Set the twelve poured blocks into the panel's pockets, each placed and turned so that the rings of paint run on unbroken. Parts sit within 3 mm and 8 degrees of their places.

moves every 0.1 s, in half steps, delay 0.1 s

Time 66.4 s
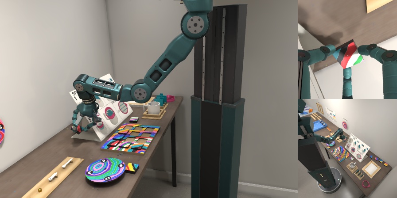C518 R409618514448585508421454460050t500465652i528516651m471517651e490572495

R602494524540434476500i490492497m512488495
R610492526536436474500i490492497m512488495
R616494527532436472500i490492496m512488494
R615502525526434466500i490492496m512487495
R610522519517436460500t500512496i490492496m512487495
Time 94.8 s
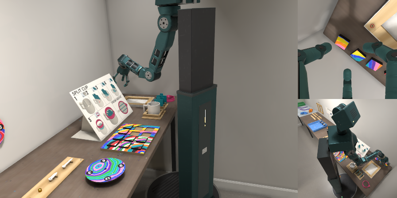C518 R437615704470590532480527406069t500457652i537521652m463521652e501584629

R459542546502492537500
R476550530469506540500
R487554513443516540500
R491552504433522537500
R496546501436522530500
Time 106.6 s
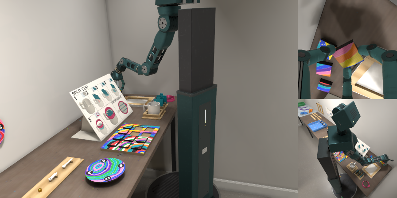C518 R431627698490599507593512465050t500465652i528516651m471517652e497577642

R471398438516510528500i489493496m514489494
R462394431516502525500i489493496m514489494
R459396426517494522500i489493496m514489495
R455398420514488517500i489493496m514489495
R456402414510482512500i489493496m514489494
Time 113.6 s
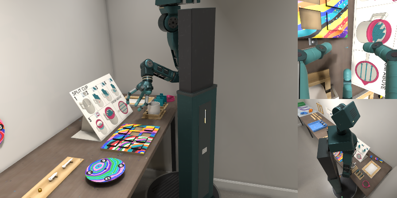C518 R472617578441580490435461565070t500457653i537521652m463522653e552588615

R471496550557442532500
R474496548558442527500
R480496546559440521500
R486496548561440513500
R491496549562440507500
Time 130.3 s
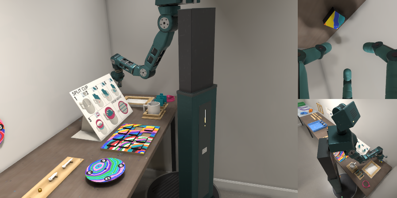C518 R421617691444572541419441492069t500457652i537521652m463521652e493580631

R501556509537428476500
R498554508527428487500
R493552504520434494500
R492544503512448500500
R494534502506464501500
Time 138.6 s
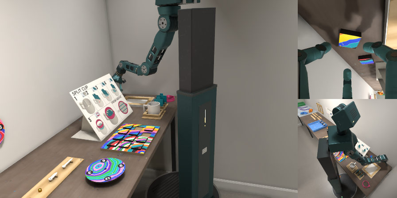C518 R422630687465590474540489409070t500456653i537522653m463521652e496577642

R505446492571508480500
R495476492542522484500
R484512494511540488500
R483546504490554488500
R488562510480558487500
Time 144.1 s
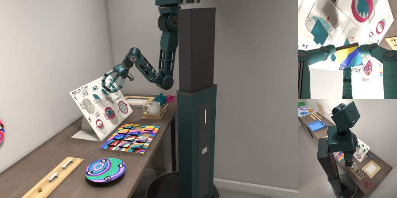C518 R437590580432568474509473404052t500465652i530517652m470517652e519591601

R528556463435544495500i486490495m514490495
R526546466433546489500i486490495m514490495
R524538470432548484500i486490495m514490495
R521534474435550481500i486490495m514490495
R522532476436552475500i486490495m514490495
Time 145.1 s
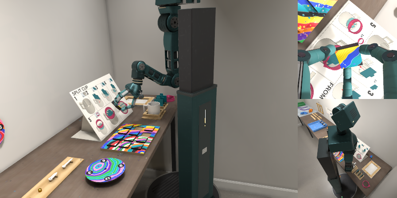C518 R452611564427564474432427509052t500465652i530517652m470517652e533591610

R540526474462554446500i486490495m514490495
R546526472470554443500i486490495m514490494
R548528471478554440500i486490495m514490494
R551536472486556438500i487490495m514490494
R552542473494556437500i487490495m514490495
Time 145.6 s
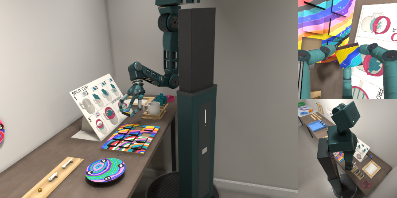C518 R465619556456588484426475562052t500465652i530517652m470517652e529591607

R550552477502552441500i487490495m514490495
R543558482508544450500i487490495m514490495
R534554490508534461500i487489495m514489495
R524542496507524474500i487489495m514489495
R513524501506512487500i487489495m514489494
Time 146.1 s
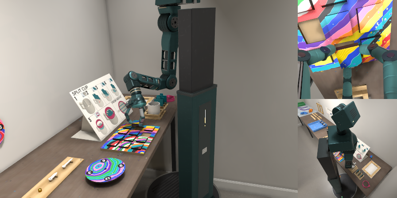C518 R477633552496600498452500588052t500465652i530517652m470517652e524591604

R504508499502504496500i487489495m514489494
R500500500i487489495m514489494
Ri487489495m514489494
Ri487489495m514489495
Ri487489495m514489495
R500504500t500511497i488490496m512490496
R500512500500498500500i489490496m512490496
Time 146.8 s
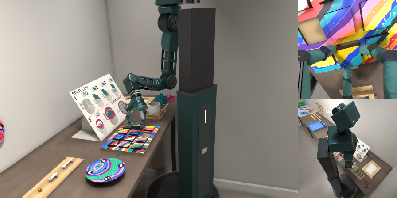C518 R478635552500600500455500589052t500465652i530517652m470517652e524591604

R502516499t500510497i490491496m511490496
R500514500i490491497m510491496
R498510501t500509498i491491497m510491496
R498506504i491492497m509491496
R498504504i491492497m509491497
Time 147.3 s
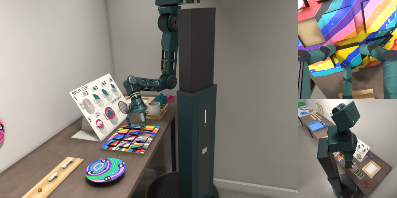C518 R478639552500600500454500589053t500465652i530517652m470517652e524591604

R499506503t500508498i492492497m508492497
R499506503i493492497m508492497
Ri493492497m507493497
Ri494493498m507493498
Ri494493498m507493498
Rt500509497i493492498m507492497
Rt500505499i497496499m504496499
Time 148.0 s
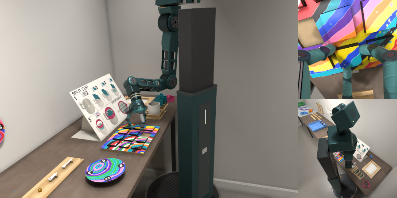C518 R478640552500600500455500589053t500465652i530517652m470517652e525591604

Rt500500501i499500500m501500500
R499500503t500499500i501500500m499500500
Rt500499500i502501500m499501500
Rt500499499m499501500
R498498501
R497486502i503501500
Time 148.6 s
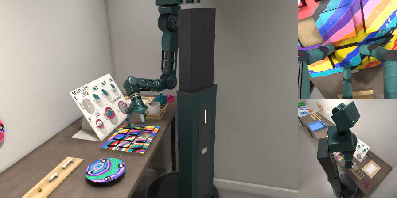C518 R478640552500600500454500589056t500462653i530517652m469518652e525591604

R494468502498502501500
R481446508493510504500t500496500i507504500m495503500
R462424515488520510500t500495500
R444406524483526518500m495503500
R435396533481530522500
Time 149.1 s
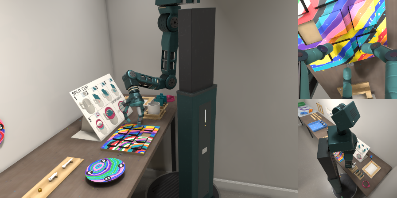C518 R473628554496600495461503592065t500459652i535520652m465520652e524591604

R431392540482534524500
R427394545484536523500
R424396552487538520500
R426402558489538519500
R424408566491538515500i500500501
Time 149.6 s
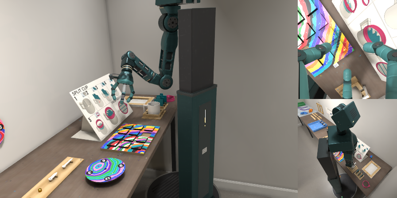C518 R452597566470594484493514599070t500457652i537522652m463521652e514590604

R425414575493538512500
R425422583494540509500
R426430591494540506500
R428438598498538504500
R429446604499536503500
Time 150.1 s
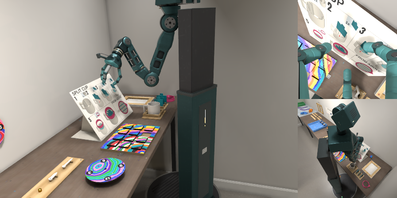C518 R433578586458590490524521595070t500457652i538522653m463521652e497585608

R433454609501532502500
R437460615504524502500
R443470621507516503500
R449482627510512501500
R463506627511506498500
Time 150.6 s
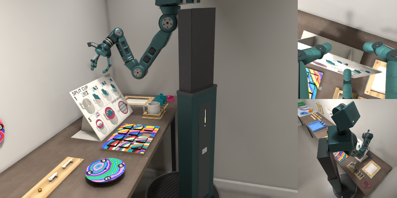C518 R416566616456590502546521586070t500457652i538522653m463521652e481575621

R480536623509502492500
R498568611503500486500
R515592593500500481500
R525610572496498476500
R531618554495494474500
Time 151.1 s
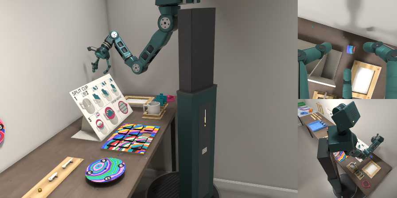C518 R412578647465594507550512586070t500457652i538522653m463521652e482572634

R533624540495490474500
R532628527497488473500
R523628514497482473500
R512626500497474478500
R498616489499472484500
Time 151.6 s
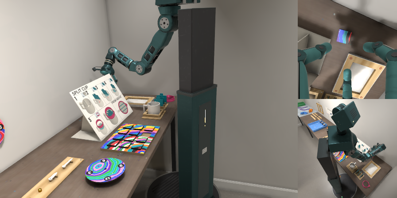C518 R421615657491600500540504591070t500457652i538522653m463521652e485573637

R487598487501474487500
R487574487502478492500
R491550489502484496500
R497530495502492499500
hold
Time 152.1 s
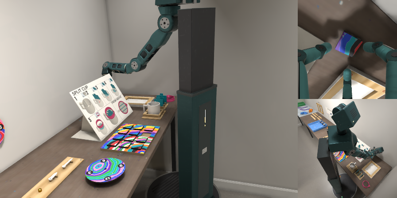C518 R419636654500600500522500597070t500457652i538522653m463521652e479568638

hold
R500500500500500500500
hold
hold
R493502504
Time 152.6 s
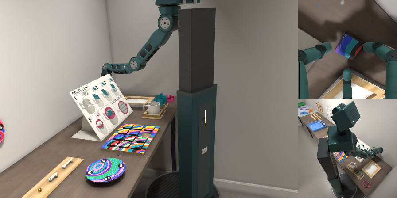C518 R419637654500600500521500598070t500457652i538522653m463521652e478567638

R488506508
R490512507499498498500
R497516502t500502500i498499500m501499500
R500518500t500503500i495497499m504497500
R502518499t500502500i498499500m501499500
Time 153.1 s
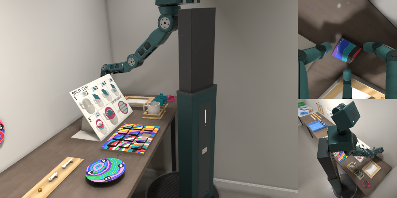C518 R417640655501600500520500598069t500457652i537522653m463521652e474562640

R502512499t500506500i494497500m505497500
Rt500511500i491495500m509495500
Rt500512500i490494500m510494500
R498500501t500502499i496498499m504498499
Rt500505498i490494496m509495497
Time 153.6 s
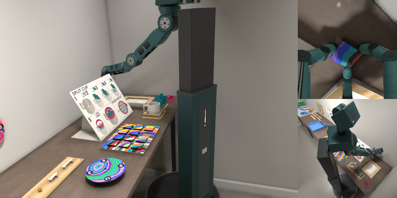C518 R417642655501600500520500598053t500466653i531518653m469518653e473561641

Rt500510496i483490493m515491494
Rm516491494
hold
R500498500
R500488500
R501476502501502502500
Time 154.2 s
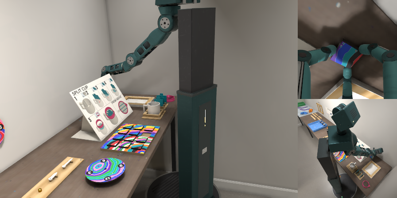C518 R417642655501600500520500598051t500467652i530517652m470517652e473561641

R504460502501506504500
R509448506501510504500
R515436512502520506500
R518426517504532509500
R522422519503548512500
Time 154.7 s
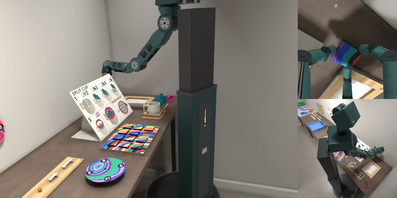C518 R418631657497600501529500596051t500467652i530517652m470517652e481569638

R523418521504560514500
R521414525502572518500
R517412530500578522500
R517412534498580525500
R521410539498580530500
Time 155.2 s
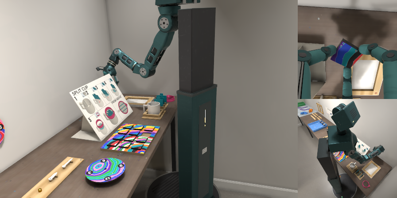C518 R423608663485598509575506565051t500467652i530517652m470517652e494579634

R527408545498580530500i483491494m516492494
R535410549496578531500i483491494m516492494
R538418551494572528500i483491494m516493494
R542430549494562523500i483491494m516493495
R535448539494548516500i483491494m516493495
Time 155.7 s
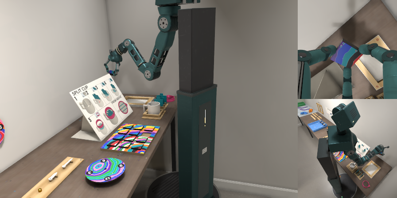C518 R431584676469593522595532500051t500467652i530517652m470517652e501583632

R526468529495534510500i483491494m516493495
R513484516498518504500i483491494m516493494
Ri483492494m516493494
Ri483492494m516493494
Ri483492494m516493495
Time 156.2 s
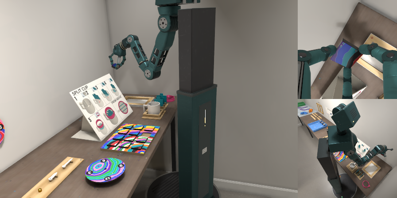C518 R437576682467591527588540474051t500467652i530517652m470517652e501582634

Ri483492494m516493495
Ri483492494m516493495 B493500498
Ri483492494m516493495 B480500496
Ri483492494m516493494 B466500492
Ri483492494m516493494 B455500489
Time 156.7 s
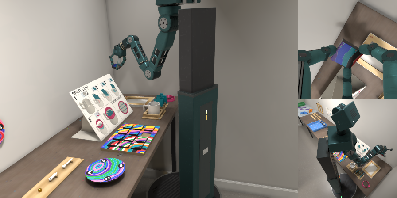C518 R440577680468591527588539474051t500467652i530517652m470517652e507582628

Ri483492494m516494494 B446501486
Ri483492494m516494495 B439501485
Ri483492494m516494495 B437501485
Ri483492494m516494495 B439501486
Ri483492494m516494495 B443501487
